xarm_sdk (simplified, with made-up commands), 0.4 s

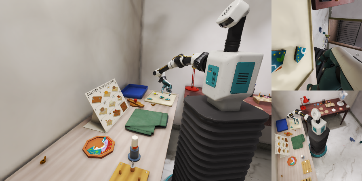R 82 -617 81, 38 65 -66, -92 31 -22, 36, tips 15 12 124, 15 82 125, 6 44 74, -10 40 66, -21 39 60. Base. Camera 587 684 588, -14 -93 -34, -99 14 4
arm.set_servo_cartesian([81.6, -616.9, 80.7, -161.4, 45.8, -95.2])
arm.set_gripper_position(318)
arm.move_thumb(14.8, 11.8, 124.3)
arm.move_index(15.3, 81.5, 124.9)
arm.move_middle(6.4, 44.0, 73.8)
arm.move_ring(-9.6, 40.3, 65.6)
arm.move_little(-21.0, 38.9, 59.6)
base.move(0.0, 0.0, 0.0)

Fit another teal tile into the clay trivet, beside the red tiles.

arm.set_servo_cartesian([75.4, -617.9, 76.1, -165.6, 44.3, -103.1])
arm.set_gripper_position(321)
arm.move_thumb(14.8, 11.5, 124.3)
arm.move_index(15.3, 81.7, 124.9)
arm.move_middle(6.4, 44.1, 73.3)
arm.move_ring(-9.6, 40.2, 65.4)
arm.move_little(-21.6, 38.9, 59.7)
